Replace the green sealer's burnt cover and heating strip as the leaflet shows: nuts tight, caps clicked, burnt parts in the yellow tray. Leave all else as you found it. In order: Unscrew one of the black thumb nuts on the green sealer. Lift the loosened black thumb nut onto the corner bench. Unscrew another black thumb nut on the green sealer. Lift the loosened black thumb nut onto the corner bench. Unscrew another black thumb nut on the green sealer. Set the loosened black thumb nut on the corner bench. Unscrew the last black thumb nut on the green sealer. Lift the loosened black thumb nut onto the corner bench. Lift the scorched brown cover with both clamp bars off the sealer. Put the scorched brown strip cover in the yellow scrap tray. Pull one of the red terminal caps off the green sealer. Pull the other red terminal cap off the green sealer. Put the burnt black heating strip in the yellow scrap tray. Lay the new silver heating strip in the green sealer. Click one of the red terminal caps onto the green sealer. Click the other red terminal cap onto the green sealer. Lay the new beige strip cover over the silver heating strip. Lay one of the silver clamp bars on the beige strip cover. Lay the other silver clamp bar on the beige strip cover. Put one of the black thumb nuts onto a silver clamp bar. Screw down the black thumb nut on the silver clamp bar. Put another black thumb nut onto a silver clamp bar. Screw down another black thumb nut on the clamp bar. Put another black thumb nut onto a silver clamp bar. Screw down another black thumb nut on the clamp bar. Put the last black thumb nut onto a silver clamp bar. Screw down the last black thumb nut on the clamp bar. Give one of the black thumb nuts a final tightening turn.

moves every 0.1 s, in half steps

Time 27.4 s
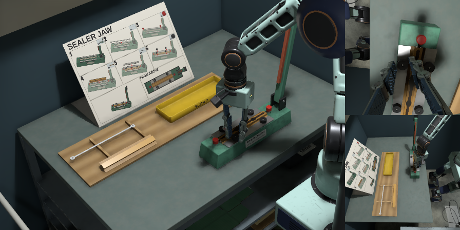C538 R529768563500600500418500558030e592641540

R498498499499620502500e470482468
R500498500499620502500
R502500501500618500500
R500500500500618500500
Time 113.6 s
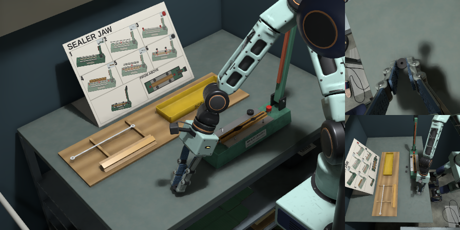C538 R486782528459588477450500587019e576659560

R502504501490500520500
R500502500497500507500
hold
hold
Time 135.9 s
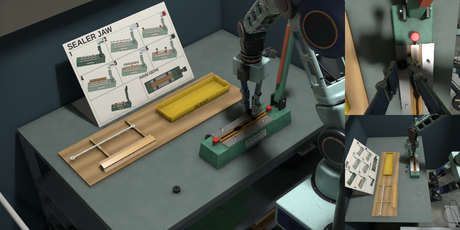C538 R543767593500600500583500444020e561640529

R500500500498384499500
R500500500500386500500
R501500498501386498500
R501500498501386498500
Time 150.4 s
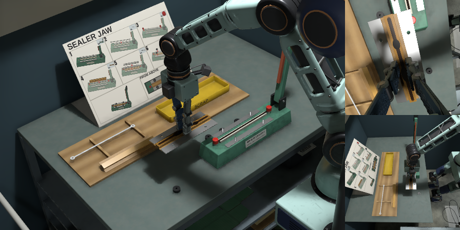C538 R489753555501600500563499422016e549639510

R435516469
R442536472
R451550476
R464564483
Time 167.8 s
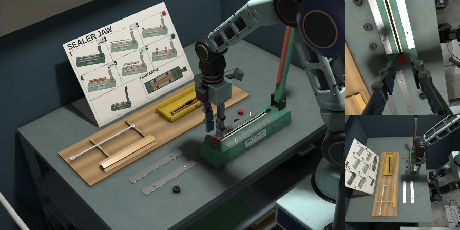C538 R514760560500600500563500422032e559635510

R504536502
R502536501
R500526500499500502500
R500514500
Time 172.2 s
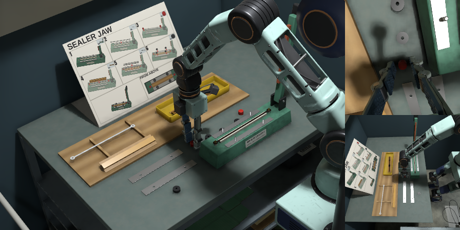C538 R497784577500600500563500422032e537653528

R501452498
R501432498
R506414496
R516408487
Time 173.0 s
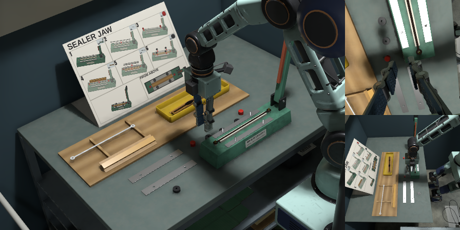C538 R508760566499600500563501422026e555637514

R539516462
R524520477
R511514489
hold
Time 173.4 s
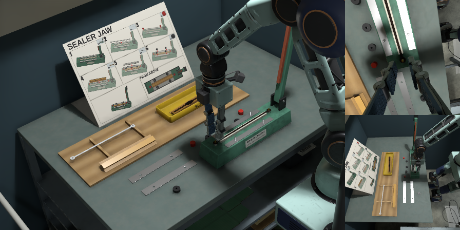C538 R514763560499600500563500422026e559635511

hold
hold
R500518500
R500536500
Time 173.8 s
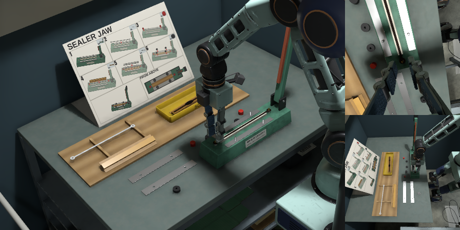C538 R514766560500600500563500422026e558636512

R500538500
R500526500
R502512501
R500504500
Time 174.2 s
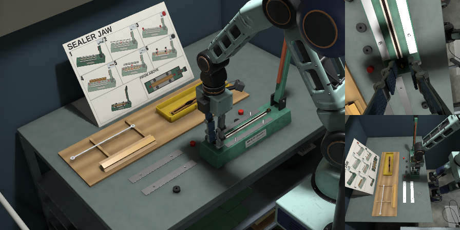C538 R514770560500600500563500422026e554637514

hold
R500500500500500500481
hold
hold
hold
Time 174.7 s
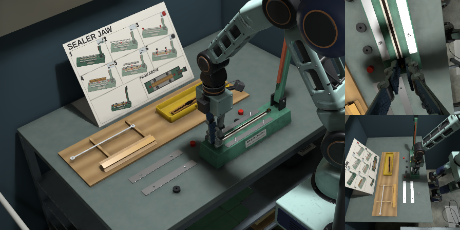C538 R514770560500600500563500422014e554637514

hold
hold
hold
hold
R500498500
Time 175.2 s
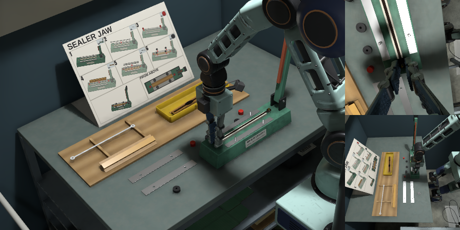C538 R514770560500600500563500422013e554637514

R500492500
R500488500
R500488500
R500490500
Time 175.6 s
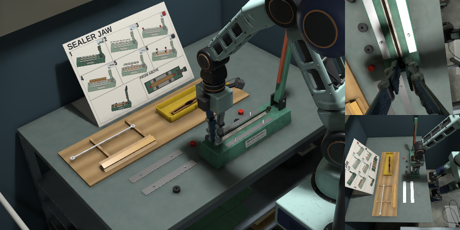C538 R514768560500600500563500422013e556637513

R500490500
R500492500
hold
R498498499
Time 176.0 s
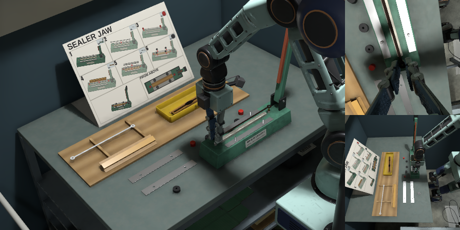C538 R514767560500600500563500422013e557636513

hold
R500500500
R500496500
R500488500
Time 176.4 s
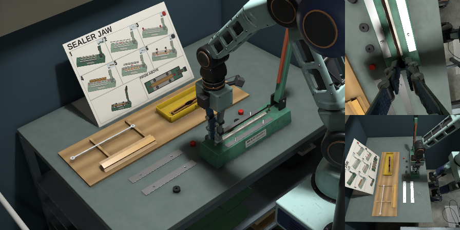C538 R514766560500600500563500422013e557636513

R499466502
R498436506
R483434526501498498500
R455460562
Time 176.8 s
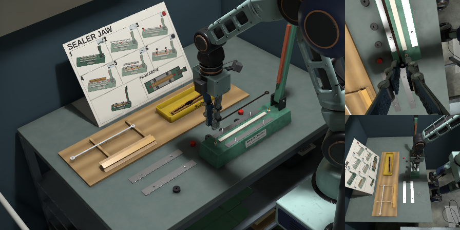C538 R511754564500600500563500423013e561634510

R433498589499498497500
R428524598498496499500
R430536599
R429538601503496503500
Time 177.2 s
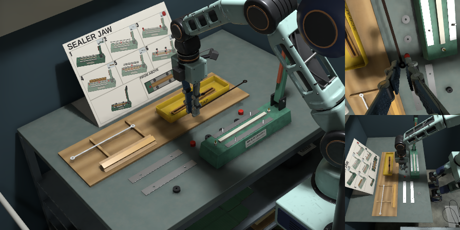C538 R496759585501600499565498424013e545645523

R426540602
R427540600501496503500
R431538595
R435540590501498503500
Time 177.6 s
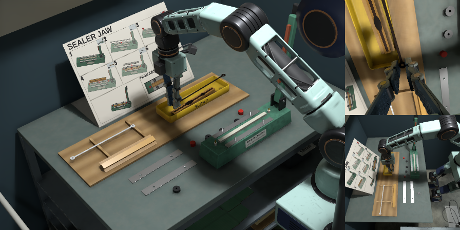C538 R483765604501600498567498426013e533665540

R446538573503498503500
R466538547
R484526524
R494514510
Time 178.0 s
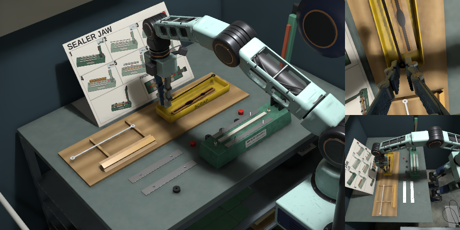C538 R474773615500600499567499426013e528682549

hold
hold
R500514500500498500500
R501528503
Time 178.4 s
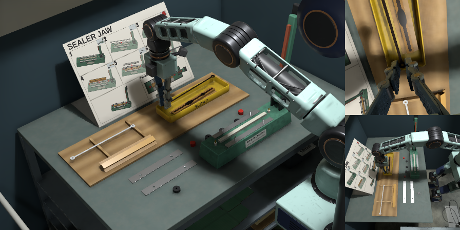C538 R474775615500600500568500427013e528683549

R501536503
R500534500
R501526498
R500518500
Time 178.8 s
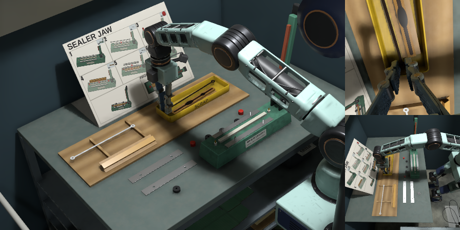C538 R474780616500600500568500427013e528685550

R500518500
R500518500498500499510
R500518500500500500506
hold
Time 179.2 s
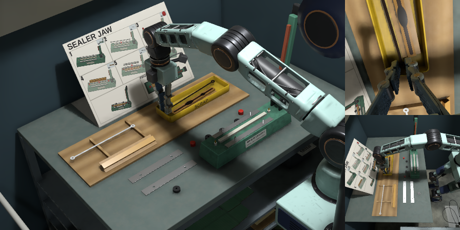C538 R474781615500600500568500427013e527686550

hold
hold
hold
hold
hold
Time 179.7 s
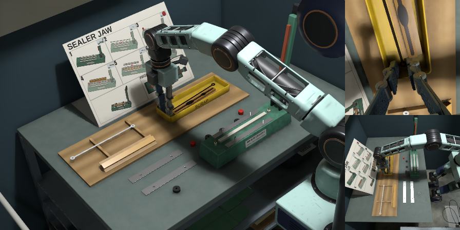C538 R475782616500600500568500427020e527686550

R500474500
R495450496
R475450481501502503500
R450468463505502504500
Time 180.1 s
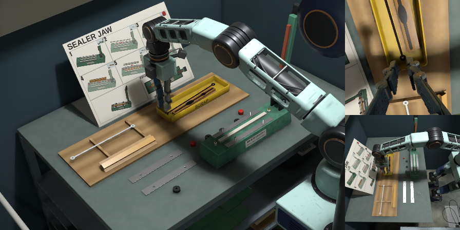C538 R472774614499600500567501426020e527683548

R428486445507502505500
R412490434509502506500
R409496431508504507500
R407498432510504508500
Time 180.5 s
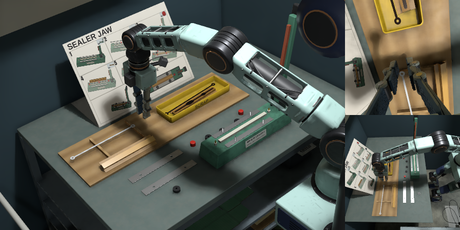C538 R457772602496600505566507425020e521681539

R407498432510504508500
R408498430508502507500
R409498431508502507500
R409500431508504507500
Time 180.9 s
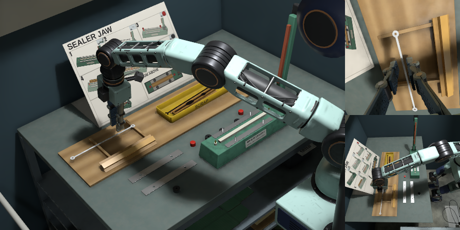C538 R434771585490599513563516424020e513685529

R415504437508504507500
R427508446508502507500
R447512461506500507500
R466512473
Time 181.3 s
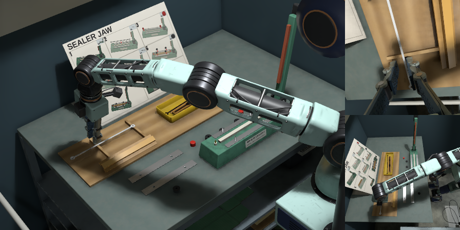C538 R419773574486597518561523424020e507695523

R483510489501500503500
hold
hold
hold
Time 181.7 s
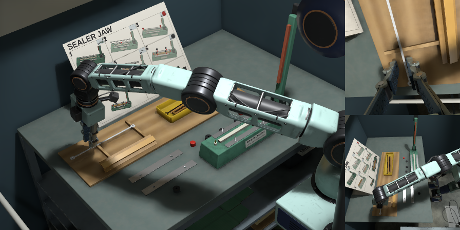C538 R417774572485597519561524424020e506697522

hold
R499518502
R498536506500502500500
R498538506
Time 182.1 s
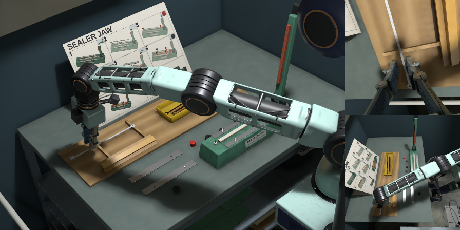C538 R417778573485597519560524424020e506700523

R499528502
R500514500
hold
hold
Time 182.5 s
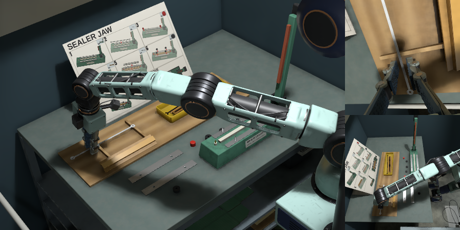C538 R416782573485597519560524424020e506702523

R500500500500500500480
hold
hold
hold
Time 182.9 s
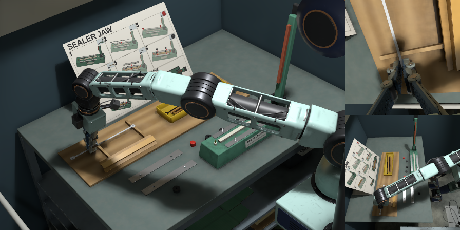C538 R416782573485597519560524424004e506702523

hold
hold
hold
hold
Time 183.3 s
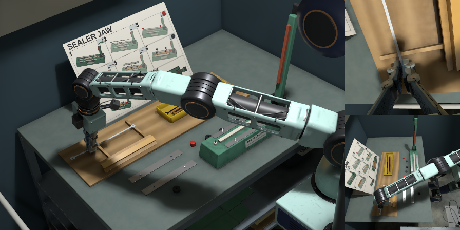C538 R416782573485597519560524424003e506702523

R500492500
R504482500
R524462499498500499500
R549448501
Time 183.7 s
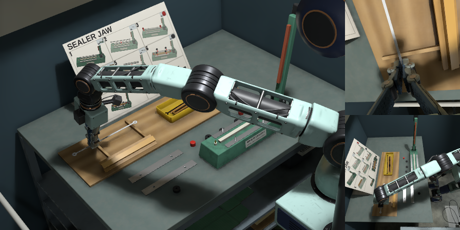C538 R420776573485597518560524424003e507696522

R580452500497500497500
R602466498494500493500
R616476497492500493500
R622480498492500493500
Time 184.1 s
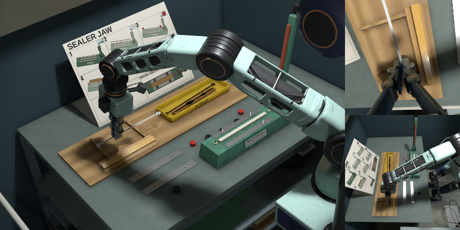C538 R442769572487598515561519423003e517670517

R624486499494500493500
R621488500493500491500
R621486500493500491500
R621486500492500493500
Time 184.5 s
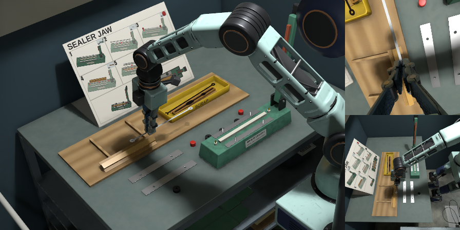C538 R468765572491599511562514423003e531653516

R624486499492500493500
R624486499492500493500
R621486500492500493500
R623486500492500493500
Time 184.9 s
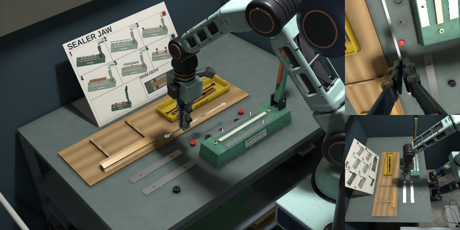C538 R495762571494600506563508423003e546642515

R623488500494500493500
R621490500495500491500
R612500500492500493500
R599512501494500493500
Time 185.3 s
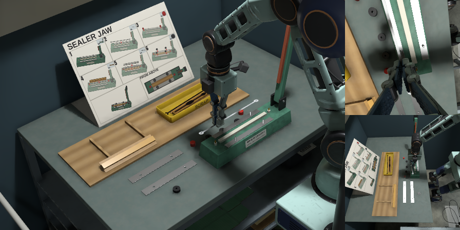C538 R520761571498600501563502422003e559636514

R571522501496500494500
R539528501
R515522500
hold
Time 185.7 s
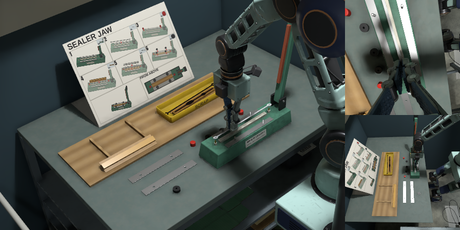C538 R527766571500600500563500423003e560636516

hold
hold
hold
R499504502
R499508502
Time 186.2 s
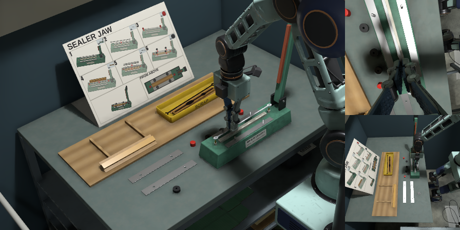C538 R527766571500600500563500423003e560636516

R498510499
R498508499
R500508500
R500510500
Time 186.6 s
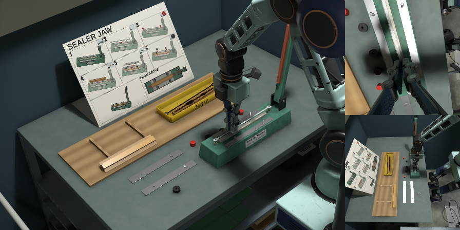C538 R527768571500600500563500422003e559636517

R500510500
R500510500
hold
hold
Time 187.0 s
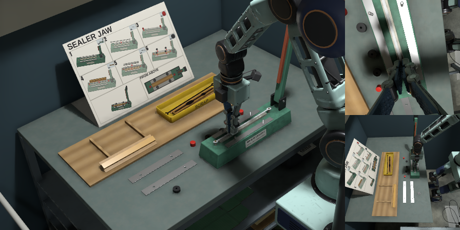C538 R527770571500600500563500422003e558637518

R500502500500500500510
R500502500500500500509
hold
hold
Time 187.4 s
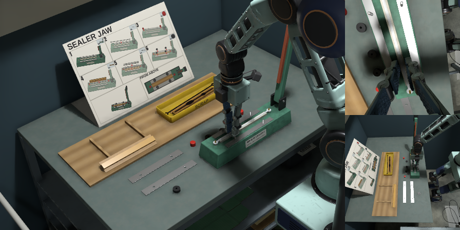C538 R527770571500600500563500422015e558637518

hold
hold
R500486500
R500474504500500500517
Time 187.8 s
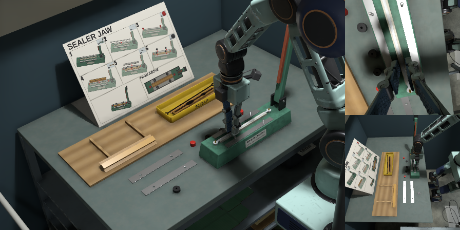C538 R527768571500600500563500422015e558637517

R506460528503500497500
R512456557506500491500
R520468590510502487500
R525486614513502484500
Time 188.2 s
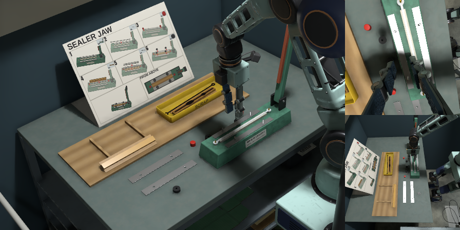C538 R530761586507600506563500422032e558637518

R529506624514500482500
R527524619513500484500
R523548602512500486500
R516566578511498489500
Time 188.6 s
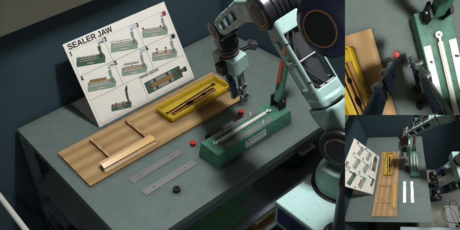C538 R536768609519597513562499422032e548647531

R508564544509498495500
R504548517505500498500
R501526503
hold
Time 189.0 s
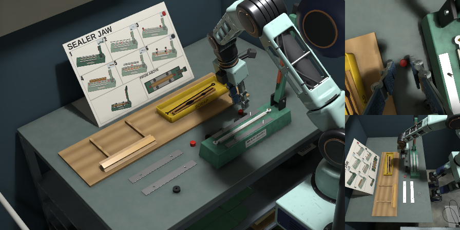C538 R537776613521597516563499422032e542654536

hold
hold
R498520499
R498536499
